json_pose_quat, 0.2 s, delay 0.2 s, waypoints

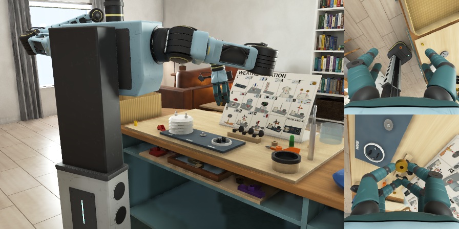R 442 -251 1034, 3 -18 -98, 98 18 0, 19, tips 19 -18 130, 19 18 131, -19 5 127, -19 -6 127. L 369 355 1187, 0 0 -100, 73 -68 0, 94, tips 19 55 131, 19 -55 131, -19 -55 131, -19 55 131. Base. Camera -804 -669 1292, 86 46 -23, 47 -88 -2
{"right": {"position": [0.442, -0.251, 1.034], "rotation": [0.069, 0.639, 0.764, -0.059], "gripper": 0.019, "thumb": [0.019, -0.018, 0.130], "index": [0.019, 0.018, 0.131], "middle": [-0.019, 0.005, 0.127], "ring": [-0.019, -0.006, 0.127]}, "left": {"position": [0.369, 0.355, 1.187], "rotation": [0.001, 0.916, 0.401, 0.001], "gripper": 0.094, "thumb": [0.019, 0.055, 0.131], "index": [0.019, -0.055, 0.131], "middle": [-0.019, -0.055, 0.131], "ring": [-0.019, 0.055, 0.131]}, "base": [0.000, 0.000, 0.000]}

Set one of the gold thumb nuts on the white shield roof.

{"right": {"position": [0.434, -0.108, 1.024], "rotation": [0.079, 0.414, 0.906, -0.035], "gripper": 0.004, "thumb": [0.019, -0.005, 0.125], "index": [0.019, -0.005, 0.121], "middle": [-0.019, -0.002, 0.123], "ring": [-0.019, 0.001, 0.123]}, "left": {"position": [0.370, 0.355, 1.188], "gripper": 0.095, "thumb": [0.019, 0.057, 0.131], "index": [0.019, -0.055, 0.130]}, "base": [0.000, 0.000, 0.001]}
